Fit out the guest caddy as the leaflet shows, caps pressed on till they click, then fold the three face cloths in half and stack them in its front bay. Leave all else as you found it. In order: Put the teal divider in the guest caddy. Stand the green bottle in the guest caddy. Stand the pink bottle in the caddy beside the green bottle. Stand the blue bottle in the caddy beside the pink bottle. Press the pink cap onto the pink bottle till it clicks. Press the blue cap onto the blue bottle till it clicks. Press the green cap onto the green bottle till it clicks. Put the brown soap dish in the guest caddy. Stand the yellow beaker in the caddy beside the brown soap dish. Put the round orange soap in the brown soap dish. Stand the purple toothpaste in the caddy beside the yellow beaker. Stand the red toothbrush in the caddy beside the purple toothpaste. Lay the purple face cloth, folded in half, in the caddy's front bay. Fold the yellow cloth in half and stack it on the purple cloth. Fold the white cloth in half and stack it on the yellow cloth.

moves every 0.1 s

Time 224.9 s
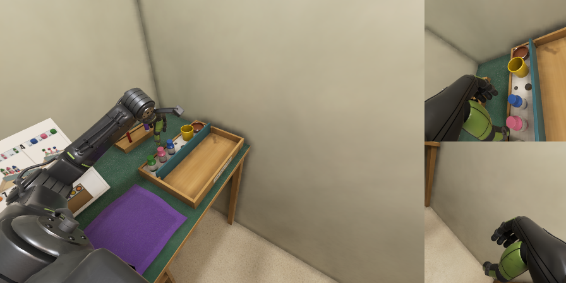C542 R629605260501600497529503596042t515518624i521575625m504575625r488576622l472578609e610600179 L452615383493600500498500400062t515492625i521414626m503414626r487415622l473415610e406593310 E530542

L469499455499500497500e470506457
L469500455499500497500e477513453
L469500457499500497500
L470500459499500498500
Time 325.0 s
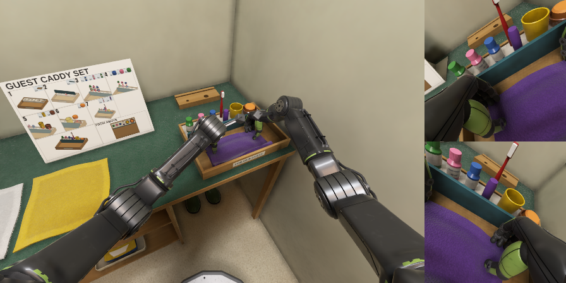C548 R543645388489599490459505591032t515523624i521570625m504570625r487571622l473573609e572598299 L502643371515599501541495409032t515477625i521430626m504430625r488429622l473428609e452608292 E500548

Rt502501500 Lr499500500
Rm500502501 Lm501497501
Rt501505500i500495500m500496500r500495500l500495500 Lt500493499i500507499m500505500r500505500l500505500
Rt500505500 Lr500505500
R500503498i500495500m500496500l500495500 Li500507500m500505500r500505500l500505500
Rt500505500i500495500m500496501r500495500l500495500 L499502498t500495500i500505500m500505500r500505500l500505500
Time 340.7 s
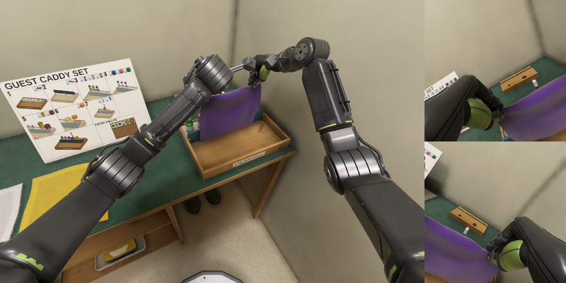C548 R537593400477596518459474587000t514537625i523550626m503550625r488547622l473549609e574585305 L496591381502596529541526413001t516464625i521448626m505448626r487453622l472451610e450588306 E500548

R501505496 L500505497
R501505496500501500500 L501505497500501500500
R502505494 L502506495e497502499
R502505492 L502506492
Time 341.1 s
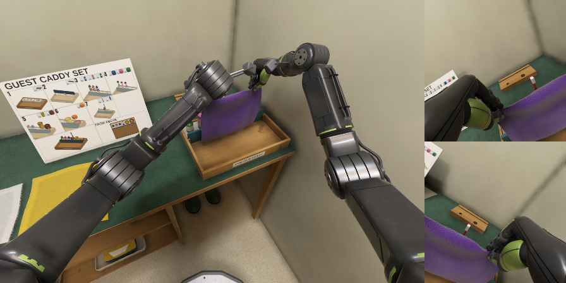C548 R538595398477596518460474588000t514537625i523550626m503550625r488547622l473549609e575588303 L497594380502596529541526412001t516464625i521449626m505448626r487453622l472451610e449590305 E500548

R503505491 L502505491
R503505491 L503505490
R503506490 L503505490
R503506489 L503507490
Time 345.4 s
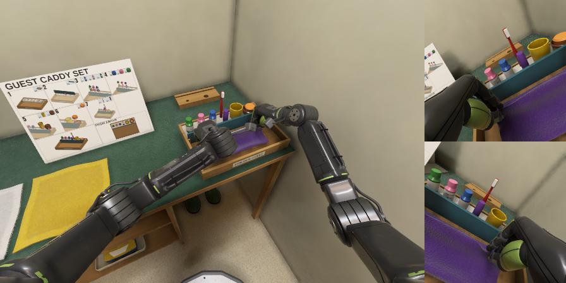C548 R543634388477596518460474588000t514537625i523550626m503550625r488547622l473549609e580608287 L502632369502596529540526412001t515464625i521449626m505448626r487453622l472451610e446607292 E500548

R496507505 L496508505
R497505504 L497505504
R498502502 L498502502
hold
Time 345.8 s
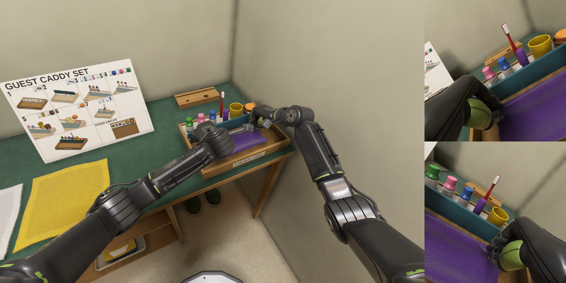C548 R542636390477596518460474588000t514537625i523550626m503550625r488547622l473549609e578607288 L501634371502596529540526412001t515464625i521449626m505448626r487453622l472451610e446608292 E500548

L499499499
hold
R500499499
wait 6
R499499499501500500500 L499500499501499501500
R499500500502500501500 L499501499502499501500
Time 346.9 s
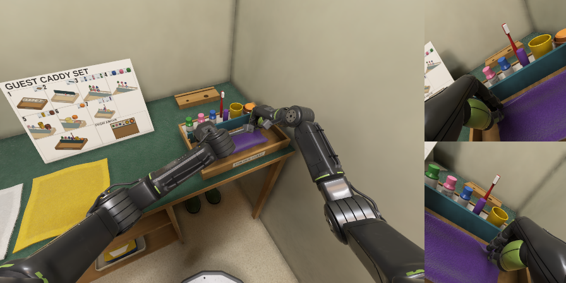C548 R542636390477595519460473587000t514537625i523550626m503550625r488547622l473549609e578607288 L501635371501595530541527413001t515464625i521449626m505448626r487453622l472451610e447608292 E500548

R499501500503500501500 L499501499503500501500
R498502500503500501500 L499501500503500502500
R498502500503499502500 L499502500503500502500
R499501500503499502500 L499502499503500501500
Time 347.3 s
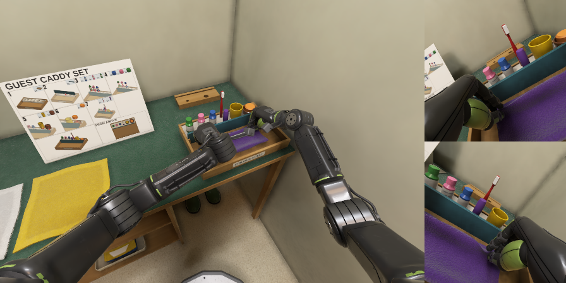C548 R542637391474594523460468586000t514537625i523550626m503550625r488547622l473549609e578608287 L501636372499594534540531414001t515464625i521449626m505448626r487453622l472451610e447608292 E500548

R499501500503500501500 L498502499504499501500
R499501500503500501500 L499502500504499501500
R498501500504499501500 L499502500503500502500
R499502500504499501500 L499501500503500501500
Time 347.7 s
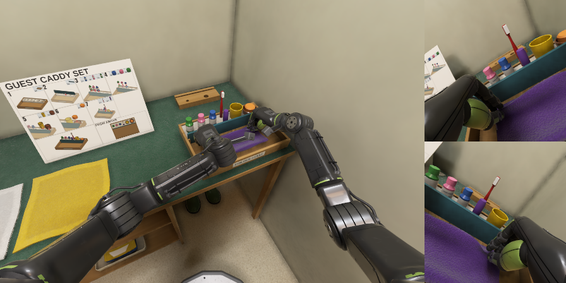C548 R542638391473592527459463584000t514537625i523550626m503550625r488547622l473549609e577610286 L501637372497592538540536416001t515464625i521449626m505448626r487453622l472451610e447609291 E500548

R499502500503500501500 L499501500503499501500
R499501500502500501500 L499501499502499501500
L499500499502500501500
hold
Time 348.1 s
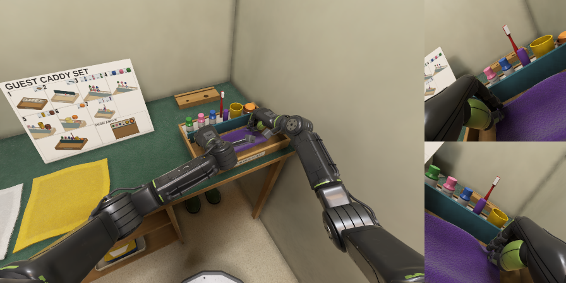C548 R541639392471591529460461583000t514537625i523550626m503550625r488547622l473549609e577610285 L500638372495591541540540417001t515464625i521449626m505448626r487453622l472451610e447609290 E500548

hold
hold
Rt503520492i497489495m501496497r499502500l499501500 Lt502479492i499512495m500505497r500498500l500498500
Rt502509496i498500499m501504499r499510501l499505500 Lt501491496i500502498m499498498r499490501l499492500
Rt502495499i499512500m501513500r500514500l499516500 Lt500504499i500489501m499490499r499486500l499485501
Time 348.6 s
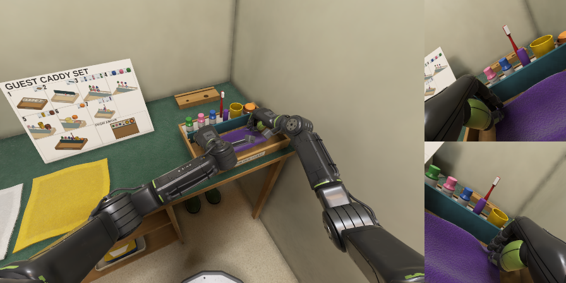C548 R541639392471591529460461583000t513538624i521552626m504553625r487552622l472552609e577610285 L500638372495591541540540417002t515464625i522447626m504445626r487448622l472447610e447610290 E500548

Rt502490500i500514500m501514500r500516500l500518500 Lt500509499i499486500m500487499r500484500l500485500
Rt502487500i500516500m500514500l501513500 Lt500511500i499484500m500488500
Rt500492501i500508500m500506501r500507500l501507500 Lt500507500i499492499m500494500r501493500l501494499
Rt500497500m500502500 Li500498499l501496499
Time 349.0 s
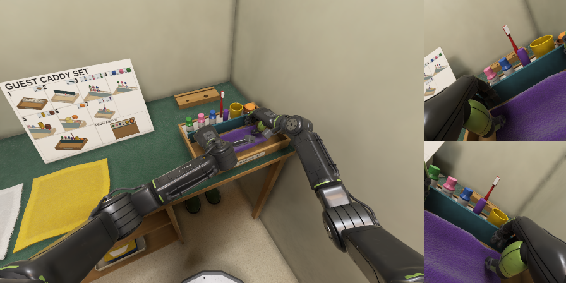C548 R542639392471591529460461583026t515527624i521568626m504567625r487566622l473568609e577610285 L500638372495591541540540417026t515473624i521432626m504433625r487434622l472433609e447610290 E500548

hold
Rt500501500i500499500 Lm500501500
Li500501500
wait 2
R500495498 L500495498499500499500
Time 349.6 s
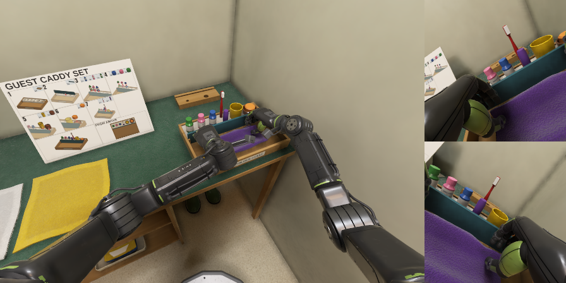C548 R542639391471591529460461583024t515527624i521567626m504567625r487567622l473569610e577610285 L500638372495591541540540417025t515473624i521434625m504434625r488434622l473431609e447610290 E500548

R500491497499500500500 L500491496498500499500
R501485495497500499500 L501485495497500499500
R502480493496500498500 L501481493496500498500
R503478491496500498500 L502479492496501497500e499493507
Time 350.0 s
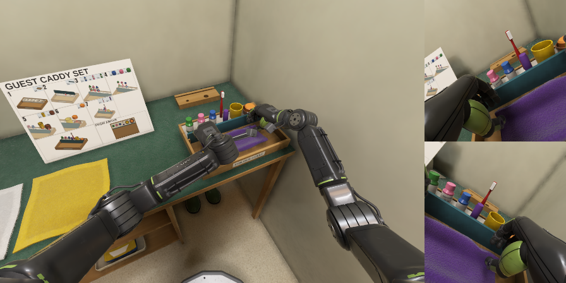C548 R543633389473593525459465585024t515527624i521567626m504567625r487567622l473569610e579609285 L501631370498593537541534415024t515473624i521434625m504434625r488434622l473431609e447609291 E500548

R503478490495500498500 L503478491496501498500
R504477489495501498500 L503477490496500498500
R505476487496501498500 L504476488496500498500
R506476485496500498500 L505476486495500498500
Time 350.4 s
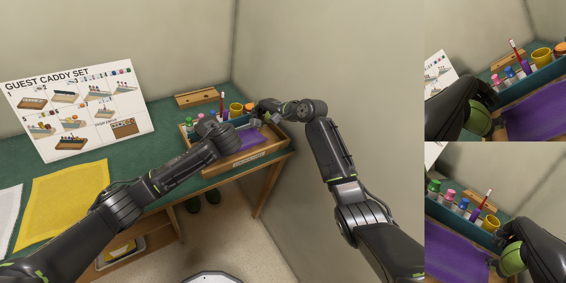C548 R545624384476595519459472587024t515527624i521567626m504567625r487567622l473569610e583607285 L503622366501595531541528413024t515473624i521434625m504434625r488434622l473431609e447606293 E500548

R506476484496500498500 L506477485495501498500
R505477485496500498500 L506478485496501498500
R505479486496500498500 L505479487497500499500
R503484489497500499500 L503484490497500499500
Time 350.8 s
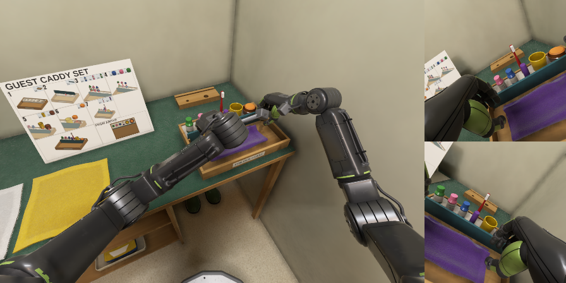C548 R547616379479597515459478588024t515527624i521567626m504567625r487567622l473569610e587605286 L505614360503596526541523412024t515473624i521434625m504434625r488434622l473431609e450604295 E500548

R502489493498500499500 L502490493
L500495496
hold
hold
hold
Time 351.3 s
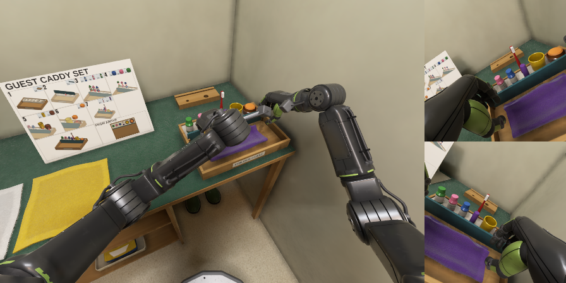C548 R548613378479597513459479589024t515527624i521567626m504567625r487567622l473569610e588604286 L506612359504597525541521411024t515473624i521434625m504434625r488434622l473431609e451604295 E500548

R498502501501500501500t500505500i500494500m500496500r500494500l500494500 L498502501t500496500i500504500m500505500r500506500l500505500
R496506504502500501500 L497506504501500500500
R494513508503500501500i500494500m500496500r500494500l500494500 L494513509503500501500i500505500m500505500r500506500
R492517513504500501500t500504500i500494499m500496500r500494500l500494500 L492519513504499502500t500497500i500505500m500505500r500506500l500504500e491503498
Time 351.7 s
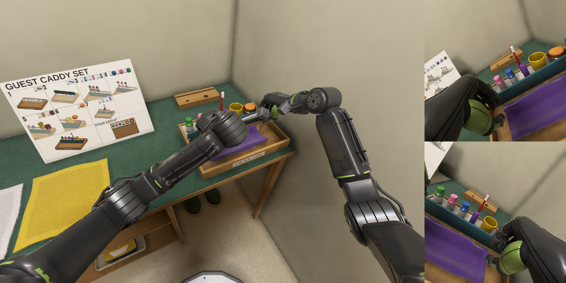C548 R547616380478596515459477588015t515532624i521561626m504563625r487561622l473563610e586605286 L505615361503596526541523412017t515470624i521438625m504439625r488439622l473436609e450605295 E500548

R492521516505499502500t500504500i500494500m500496500r500494500l500494500 L492522515505499502500t499497500i500505500m500505500r500506500l500504500
R491522516505499502500t500504500i500494500m500496500r500494500l500494500 L492521516505500502500i500505500m500505500r500506499l500504500
R491522515505500502500t500504500i500495500m500496500r500494500l500494500 L491522515505500502500t500497500i500505500m500505500r500506499l500504500
R491520514505500502500t500504500i500495500m500496500l500495500 L492520514505500502500t500497500i500505500m500505500l500504500
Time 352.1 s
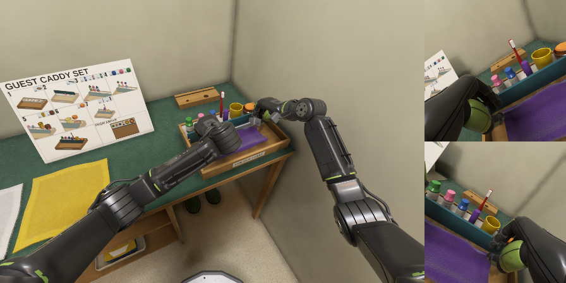C548 R544625386475595520459471586006t515536624i521555626m504559625r487555622l472557610e582607286 L502623367500595532541529414009t515467624i521443625m504444625r488446622l472440609e447606293 E500548

R494517511504500501500t500504500i500496500m500496500 L494517510504500501500t500496501i500505500m500505500r500503500l500504500
R495514507t500505500m500495500 L496514507503500501500t500496501i500505500l500504500
R497512504t500505500m500495500 L497512504t500496500i500503500l500504500
R497511502t500502499i500498499m499500500 L498511503t500494500
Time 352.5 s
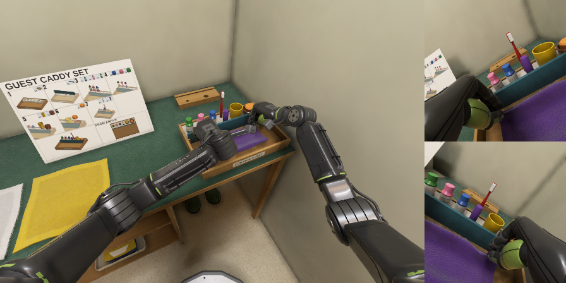C548 R542633391474593524459467585000t515540625i521551626m504554625r487551622l473553610e578608287 L500631372498593537540534415000t515463625i521448626m504449625r487449621l472445609e447608292 E500548

R497510502t501509497i499494498m500499499 L498510502t500495499i500503499m500501500
R497509502t500505498i499496498 L498509502t501490497i499505498m500503499
R498507502m500499500 L498508502t501492497i500504498m500502499
R498506501 L498506501t501496499i500501500m500500499
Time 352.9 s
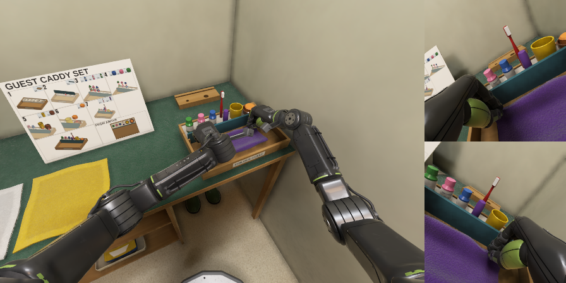C548 R541638392474593524459467585000t514541624i521550625m504552624r487551622l473553610e577608288 L500636374498593537540534415000t514460624i521451625m504451625r488449621l472447609e447608291 E500548

R498505501501500501500i500498499 L498506501t502488496i500507498m500503499r500504500l500504500
R498505501t502512496i500492497m500498499r500496500l500496500 L498506501t503481493i499510496m501505498
R498506501t503519492i499488495m501496498 L498506501t503479491i498512495m501506498e500498502
R498506502t503521492i499487495 L498505501m501506498
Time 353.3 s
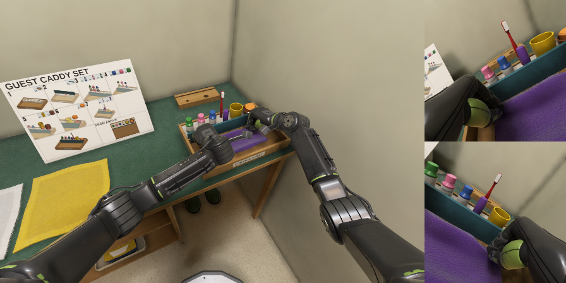C548 R540641393473593525459465585000t513542624i521548625m504551624r487549622l472550610e575608288 L500639374498593537540534415000t514457624i522451625m504452625r487453621l472451609e447609291 E500548

R498505502t504520492 L498505502
R498504501 L498505501
R499503499i495493497
hold
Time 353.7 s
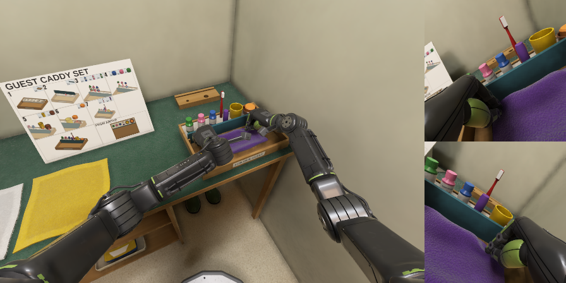C548 R540643394473593525459465585000t514547622i524545624m505553625r487548622l473549610e574608289 L499641375498593537540534415000t514457624i519450625m504452625r488453621l472451609e447609291 E500548

hold
Ri498491496
Rm500494497
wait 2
R500495498t505513494 L500495498m500505497
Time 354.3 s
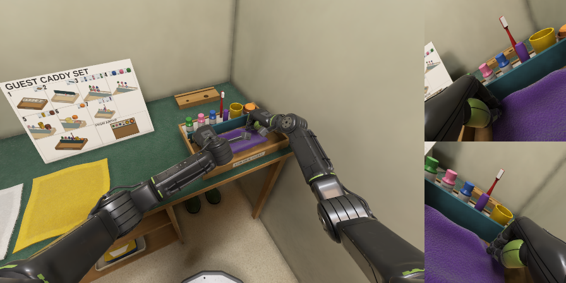C548 R540643394473593525459465585000t512548622i521545624m504554626r487548622l473549610e574608289 L499641375498593537540534415000t514457624i519450625m504452625r488453621l472451609e447609291 E500548

R501490497499500499500t505507497i499497498m500497498r500503500l499503500 L500491497499500499500t503488495i501508497m500501498r500496501l500497501
R501485496t504494501i500507501m500503499r500507500l498509500 L500486496t502501499i501496501m500495499r500493500l499491501
R501481495499500499500t503486502i500514502m500507500r500512500l500512500 L500482494499500500500t502509500i501490500m500489500r500488501l500487500
R501479492498501499500t504486502i501515501m500507500r501508500l500510500 L500479492498500499500t501511501i500490500r500491500l500490500
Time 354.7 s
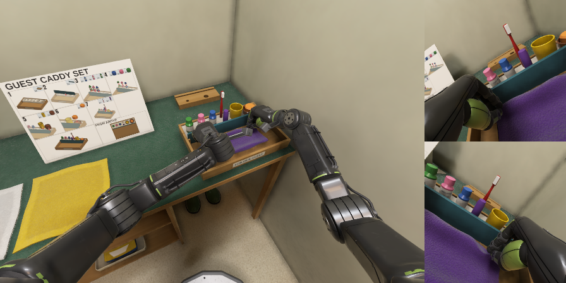C548 R541637393475594524459468585000t512541623i521551626m504558625r487556622l472558610e576607288 L500635373499594535541533415001t515461623i521445626m504445625r487444622l472441609e446608292 E500548

R501477490497501499500i500513501r500508500 L500478491497501499500i500489500m500491501r500492500
R500474487497501499500t501495501i500507500l500504500 L499475490497501499500t500504501i500496500l501497500
R500472485497502499500 L498472488497502498500r500497500e494494506
R500472484496502499500 L498472487496502498500e494493507
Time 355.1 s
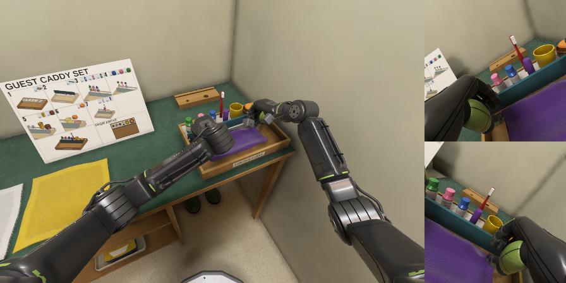C548 R542626387476595520461472588014t515532624i521561625m504561625r487562622l472564610e580607287 L499625369502595531539528412014t515468625i521438626m504439625r487439622l473437609e444606293 E500548

R500475485496502498500 L498475488496502499500l500499500
R499481489 L499481491497501499500
R499488493498500499500 L499488495
R499493497499500500500 L499494497
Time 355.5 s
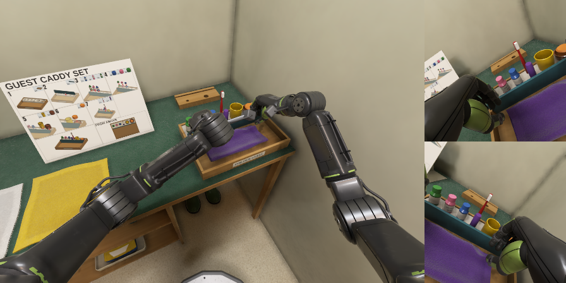C548 R542620384479596517462476589014t515532624i521561626m504561625r487562622l472564610e582606287 L499618366503596528539524411014t515468625i521439626m504439625r488438622l473436609e444605295 E500548

hold
L499499499
hold
R499499498t500494500i500505500m500506500r500506500l500506500 L499499499500501500500t500505500i500495500m500495500r500494500l500495500
R497498497500501500500t500491500i500509500m500509500r500509500l501508500 L496498500500502500500t500509500i500491500m500491500r500491500l500491500
R493497496499503500500l500508500 L491497500499503499500
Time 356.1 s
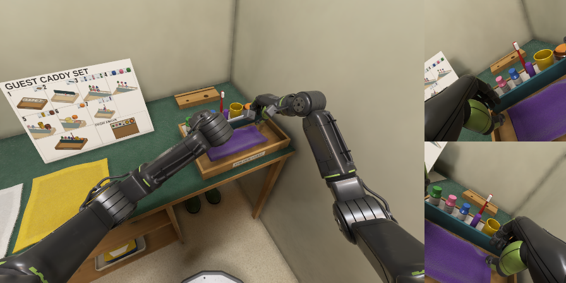C548 R541619383478596517463476590023t515528624i521566625m504566625r487567622l472569610e582606287 L499618366503596527537524410022t515472625i521435626m504434625r487434622l473432609e443604295 E500548

R487495493499506500500 L484496501499506499500
R482495490498509500500 L478494503499508500500
R478494487498510499500 L473494504498510500500
R477494486498510499500 L473493504498511499500
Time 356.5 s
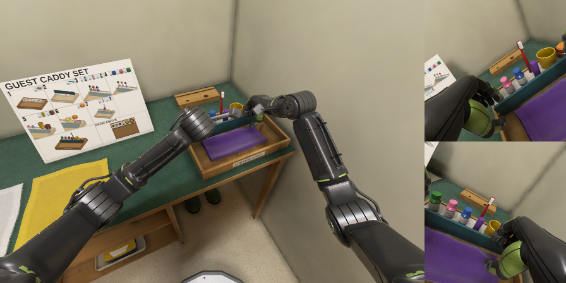C548 R535618380481597517473478594032t515524624i521570626m504570625r487571622l472573610e578608287 L491616367506597524527522406032t515476625i521430626m504430625r487429622l473427609e434604294 E500548

R477494487498510500500 L473493504498511499500e469493497
R477494487497511500500 L473493505498511499500e470491497
R476493487497511500500e483501504 L474493505498511499500e472491497
R476493487498510500500e489497507 L475493504498511500500
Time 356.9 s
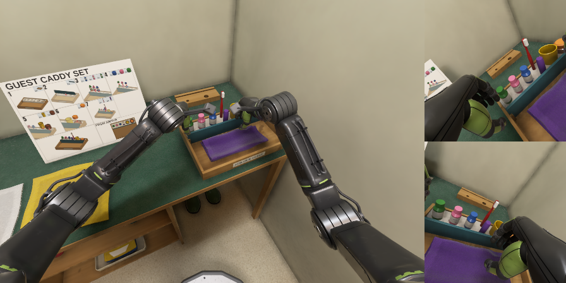C548 R525616374484597516489482598032t515523624i521570626m504570625r487571622l472573610e571611287 L480614370511597520512518402032t515477625i521430626m504430625r487429622l473427609e421601292 E500548

R476493487498510499500e492494509 L475492504498510500500
R476493486498511499500e491492510 L475493504498510499500
R477494487498510500500e490492511 L477493504498510499500
R479494489498509500500e491491511 L479493504498509500500
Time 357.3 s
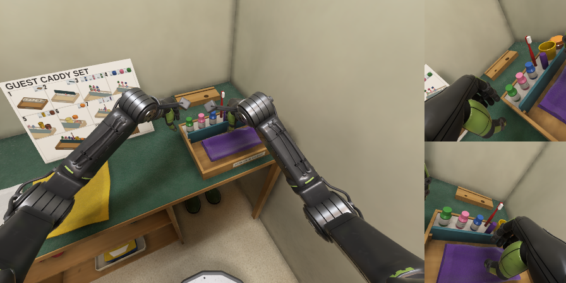C548 R515613369487598516504484599032t515523624i521570626m504570625r487571622l472573610e568608291 L469611372514598515496515401032t515477625i521430626m504430625r487429622l473427609e411597290 E500548

R485496491498507500500e493491510 L485495503499507500500
R491496494499504500500e496493507 L491496502500504500500
Re498496504 L498499500500502500500
R500499498
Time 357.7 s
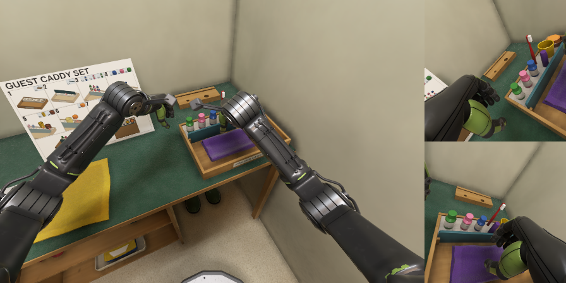C548 R511612367488598516511486598032t515523624i521570626m504570625r487571622l472573610e566605294 L465610373515598513489514402032t515477625i521430626m504430625r487429622l473427609e408595289 E500548

L501499499
hold
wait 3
R502500499 L502499498
hold
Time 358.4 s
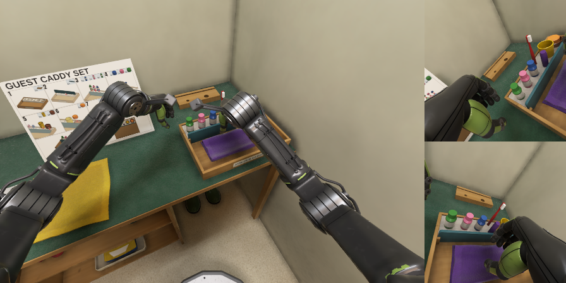C548 R511612367488598515511486598032t515523624i521570626m504570625r487571622l472573610e566605293 L465610373515598513489514402032t515477625i521430626m504430625r487429622l473427609e408595289 E500548

hold
hold
B500502503
B499508514
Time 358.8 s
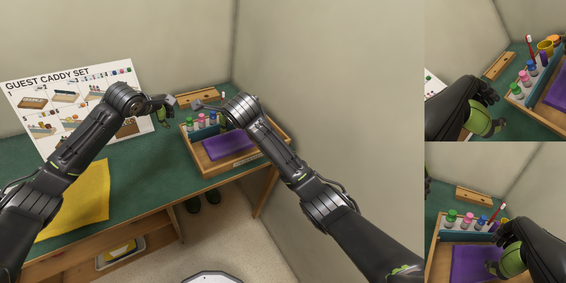C548 R511612367488598515511486598032t515523624i521570626m504570625r487571622l472573610e566605293 L465610373515598512489514402032t515477625i521430626m504430625r487429622l473427609e407595289 E500548

B499516529
B498525543
R495498499 B497532555
B495538565
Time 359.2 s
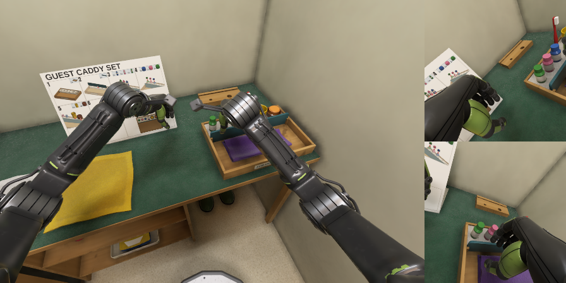C548 R510612367488598515511486598032t515523624i521570626m504570625r487571622l472573610e565605293 L464610372515598512489514402032t515477625i521430626m504430625r487429622l473427609e406595289 E500548

B495541571
B495542572
B495541571
B495538567
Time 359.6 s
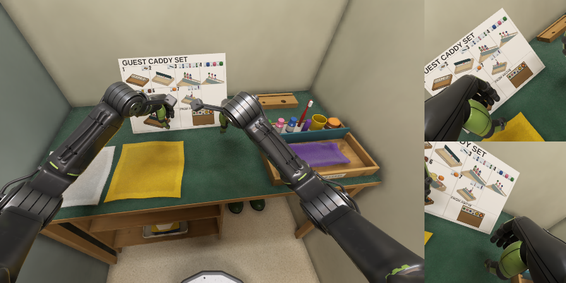C548 R511612366488598515511486598032t515523624i521570626m504570625r487571622l472573610e562605294 L465610372515598512489514402032t515477625i521430626m504430625r487429622l473427609e404595286 E500548

B496533559
B497527548
B498520534
B499511520
